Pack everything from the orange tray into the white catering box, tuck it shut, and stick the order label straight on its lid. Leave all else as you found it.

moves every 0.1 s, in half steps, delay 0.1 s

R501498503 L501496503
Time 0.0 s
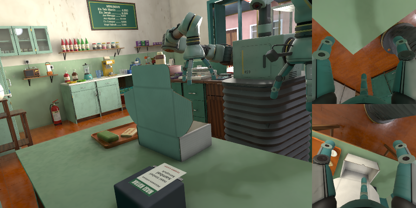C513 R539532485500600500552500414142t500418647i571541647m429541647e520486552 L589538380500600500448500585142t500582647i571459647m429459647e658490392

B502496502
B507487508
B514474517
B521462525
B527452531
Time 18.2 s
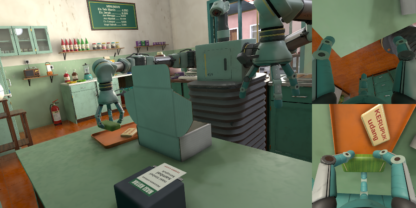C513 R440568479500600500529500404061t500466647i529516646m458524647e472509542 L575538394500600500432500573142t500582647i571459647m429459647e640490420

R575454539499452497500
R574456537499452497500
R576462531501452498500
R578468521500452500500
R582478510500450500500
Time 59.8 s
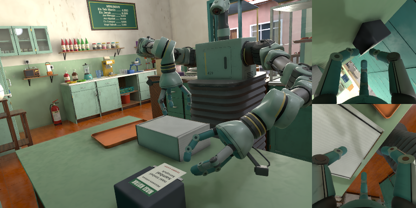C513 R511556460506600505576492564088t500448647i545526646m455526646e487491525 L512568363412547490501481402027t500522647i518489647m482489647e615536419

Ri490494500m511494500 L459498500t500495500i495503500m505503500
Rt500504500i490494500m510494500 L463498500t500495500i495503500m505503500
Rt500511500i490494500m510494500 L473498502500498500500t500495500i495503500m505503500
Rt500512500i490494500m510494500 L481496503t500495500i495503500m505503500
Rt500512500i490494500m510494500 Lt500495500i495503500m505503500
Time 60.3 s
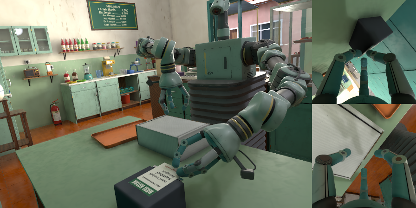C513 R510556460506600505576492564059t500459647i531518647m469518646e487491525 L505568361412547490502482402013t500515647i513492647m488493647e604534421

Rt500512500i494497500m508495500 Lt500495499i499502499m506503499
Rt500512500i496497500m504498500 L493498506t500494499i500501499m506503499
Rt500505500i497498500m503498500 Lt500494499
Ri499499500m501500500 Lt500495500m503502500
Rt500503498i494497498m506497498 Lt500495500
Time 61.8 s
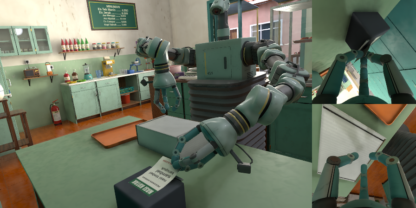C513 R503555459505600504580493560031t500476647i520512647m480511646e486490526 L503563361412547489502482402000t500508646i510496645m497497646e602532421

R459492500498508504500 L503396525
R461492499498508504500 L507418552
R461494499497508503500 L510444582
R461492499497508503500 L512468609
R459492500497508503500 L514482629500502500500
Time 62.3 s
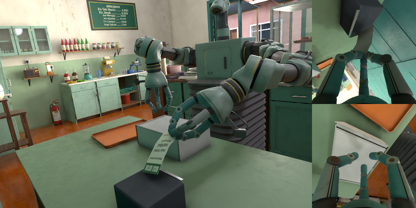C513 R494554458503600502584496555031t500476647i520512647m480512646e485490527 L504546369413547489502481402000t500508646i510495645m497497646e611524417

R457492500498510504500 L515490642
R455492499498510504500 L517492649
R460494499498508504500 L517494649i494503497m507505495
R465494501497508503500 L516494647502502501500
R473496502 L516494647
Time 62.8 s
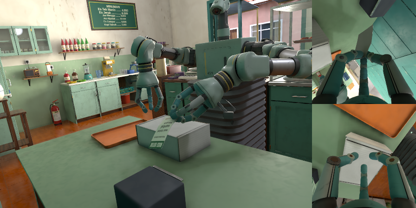C513 R486553457501600501587498550031t500476647i520512647m480512646e485490528 L507544397412547489502481402000t500508646i510495645m497497646e627522416

R481496503 L516494647i495502498m506505496
R490496503499502502500 L516494647
L515494642
L515494632500502500500
L513494616e472506499
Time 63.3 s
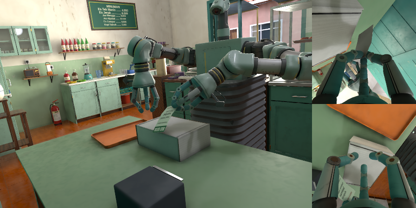C513 R482552457500600500588500548031t500476647i520512647m480512646e485490528 L510544427412547490501482402000t500508646i509495645m497497646e630525416

L509494588
L507496563
L505496536
hold
hold
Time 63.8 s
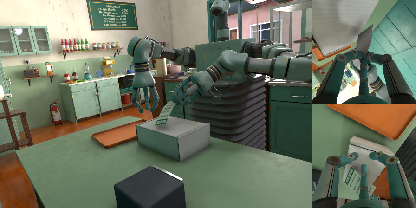C513 R482552457500600500588500547031t500476647i520512647m480512646e485490528 L511543441412547491501482402000t500508646i509495645m497497646e625526416

hold
L498498504
hold
L499498502506498500500
L498500499516492504500
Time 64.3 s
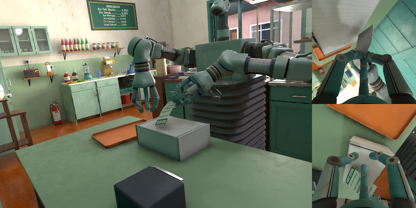C513 R482552457500600500588500548031t500476647i520512647m480512646e485490528 L511544442412547491500482402000t500508646i509495645m497497646e625526416

L498502499525488508500
L496504498530486510500
L496504498532484511500
L496504498533484509500
L498502499527486507500
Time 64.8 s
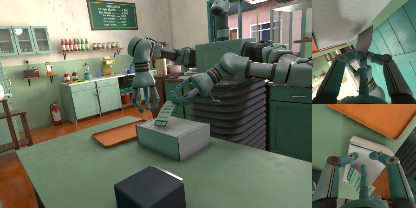C513 R482552457500600500588500547031t500476647i520512647m480512646e485490528 L511545441411544492509500400000t500508646i509495645m497497646e626531417

L499500502517492505500
L499498502
hold
hold
hold
hold
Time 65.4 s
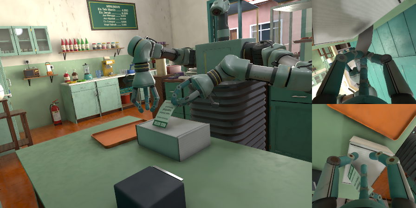C513 R482552457500600500588500547031t500476647i520512647m480512646e485490528 L510545440410542492514511402000t500508646i509495645m497497646e626534418

hold
hold
L501498503
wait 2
L503502503502500501500
L506508502503498503500
L507514505504498502500
R501498503 L508518507504498500500e507512503
R509500493 L514528514507500494500e506504502
R518504482 L520540519508500490500
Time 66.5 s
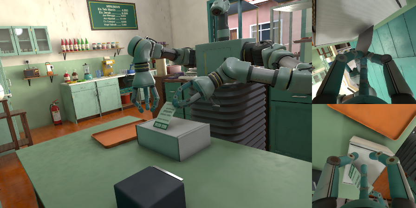C513 R482552457500600500588500547031t500476647i520512647m480512646e485490528 L511547441409542492515513402000t500508646i509495645m497497646e628536418

R534508464 L522550520510500487500
R547512448 L520554519511500485500
R556518437 L514550514512500487500
R560524434 L511542511509500489500
R555530438 L504528506
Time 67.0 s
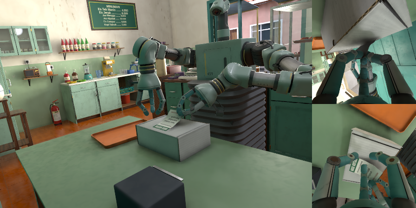C513 R489555449500600500588500547031t500476647i520512647m480512646e492493520 L515558444413549495516519403000t500508646i509495645m497497646e630539419

R548534451 L502512505
R533536468 L500502504501500498500
R520534482 Li495503497m507505495
R507528494 Lm507505496
R504520500498500499500
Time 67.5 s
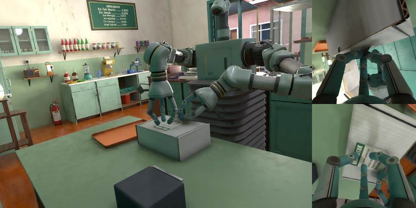C513 R498562439500600500588500547031t500476647i520512647m480512646e505500509 L516561444415552496517520404000t500508646i510495645m497497646e630540420

R500512504
hold
hold
Rm499501501
hold
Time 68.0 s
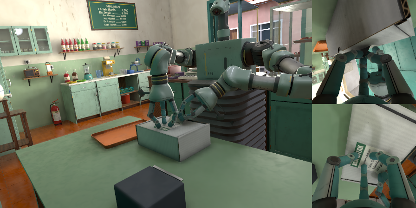C513 R498564438500600500588500547031t500476647i521512646m480512646e505501509 L516561444415552496517520404000t500508646i510495645m497497646e630540420

hold
R502508505 Lt500496498i496502498m505504496
R502510505m498501501 L501496503t500502499i500499499m497500498
R502512505499500502500 L501494503t500508500i505496501m490495500
Lt500510501i506495501m487494501
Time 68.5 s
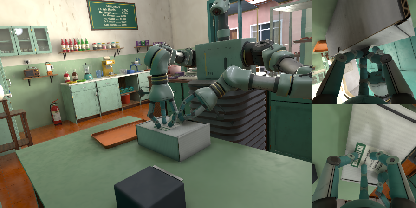C513 R498564438500600500588500547031t500476647i521512646m480512646e505501509 L516561444415552496517520404001t500509646i510495645m496497646e630540420

R502514505499500502500 Li506495502
L500494504i504495501
R500516504 L498494504i503495501
Ri501500501m497501501 L498494504i502494501
L500494504
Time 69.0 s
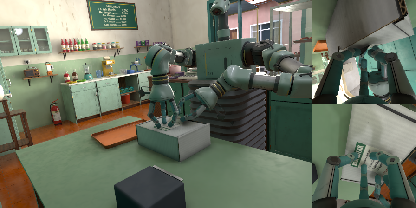C513 R498564438499600499588501547032t500476647i521512646m480512646e504501509 L516561444415552496517520404022t500519647i517493646m484491647e630540419

Ri501500502 L504494506i500494501
Rm497501502 L510496508
L516496509i499499500
L525498512i499502500e520492499
L530498517i499503499
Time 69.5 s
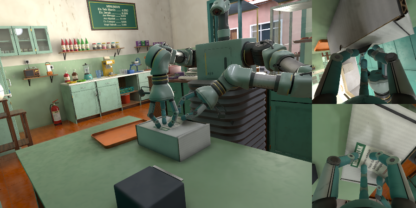C513 R498564438499600499588501547031t500476647i520512646m479512646e504501509 L517560445415552496517520404024t500519647i518487647m484491647e631539419

Rm497502502 L534498518
Ri502501502 L532498517
L523496512
hold
hold
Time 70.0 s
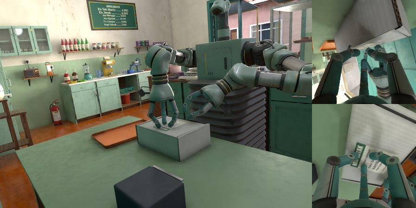C513 R498564438499600499588501547031t500476647i520512646m479512646e504501509 L524560448415552496517520404022t500519647i517490646m484491647e636538420

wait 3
Ri503501502
Rm496502502 L497500501
hold
hold
Rm496503502
hold
hold
R501502503t500496500i507503502m492505502 L511488489
R504486506t500495500i508504502 L522476477
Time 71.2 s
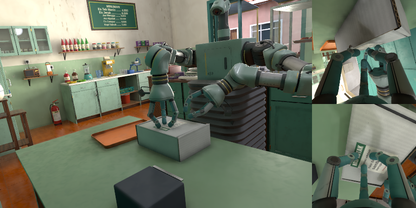C513 R498564438499600499588501547031t500476647i520512646m480512646e504501509 L524560448415552496517520404022t500519647i517490646m484491647e636538420

R515474515t500494501i509504503m491506502 L540462460
R532466528501500498500t500497500 L552452452
R547470543t500501500i500500499m501499499 L558446448e580440505
R555484551i496498498m504497499 L559444446
R548508546497500501500 L554448448
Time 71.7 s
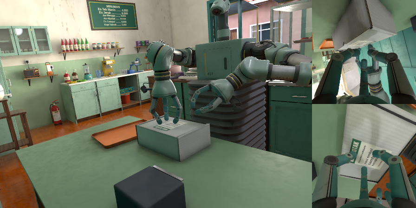C513 R502560441500600500588500547047t500471647i528516649m471517648e501497512 L532553440415552496517521404022t500519647i517490646m484491647e647531420

R534524533497500503500m503498499 L547456454
R518532518 L536466465
R509530510 L525476476
R502520505 L513486488
hold
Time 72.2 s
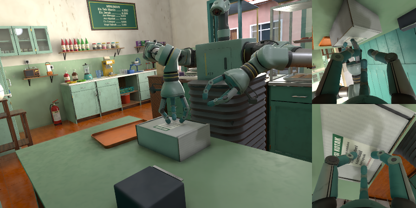C513 R509564447499600498588502547039t500473647i524514647m476514647e495497517 L541545431415552496517521404022t500519647i517490646m484491647e660522422

L502496501
hold
hold
hold
R501498503t500490500i507505500m492505500 Lt500508500i507496500m493496500
R500482504t500479500i517511500m483510500 Lt500517500i514492500m486491500
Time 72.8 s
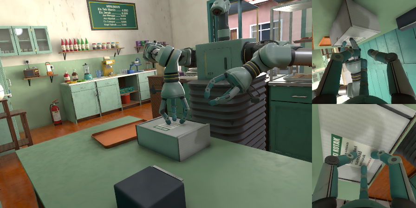C513 R509564447498600498588502547039t500473646i524513646m476514647e495497517 L542544430415552496517521404022t500519647i517490646m483491647e661522423

R495452513t500467499i528517499m473516499 Lt500524500i521488500m479488500
R487422527t500470499i527516499m473516499 L500496504t500526499i524487500m476486500
R474412554t500485499i516509499m485509499 Lt500526499i524486500m476486500
R458420580t500496500i505503500m495503500
R449432598e435458586 Lt500510500
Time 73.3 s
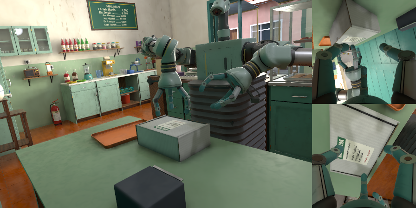C513 R506553451498600498588502547107t500438646i553531646m447531646e493491520 L542544430415552496517521404090t500554647i546474647m455474647e661522423

R444438605t500502501e435464590
R450444596i499499500
R454450585
R467460564
R477472547
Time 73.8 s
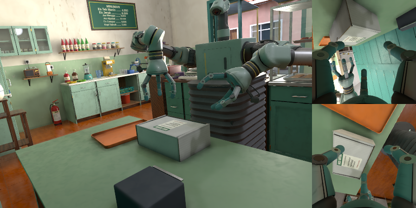C513 R496542470499600498588502547104t500440647i552530646m448530646e480482539 L541544430415552496517521404104t500560647i552470647m449470647e661522423

R489484528
R494492515
hold
hold
hold
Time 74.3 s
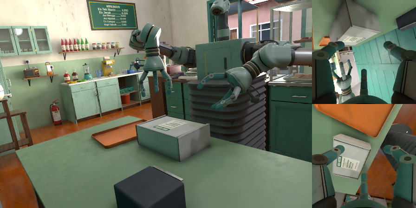C513 R493539475499600498588502547104t500440647i552530646m448530646e477480545 L542545430415552496517521404104t500560647i552470647m449470647e661522423

hold
hold
hold
L500496504
hold
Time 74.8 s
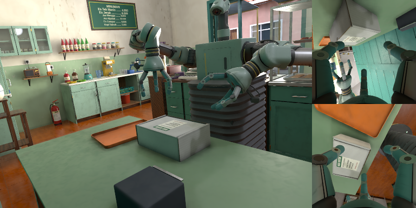C513 R493539475499600498588502547104t500440647i552530646m448530646e477480545 L542544430415552496517521404104t500560647i552470647m449470647e661522423

hold
hold
hold
hold
hold
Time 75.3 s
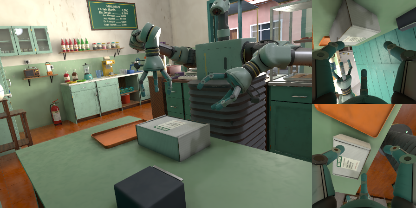C513 R493539475499600498588502547104t500440647i552530646m448530646e477480545 L542544430415552496517521404104t500560647i552470647m449470647e661522423

done
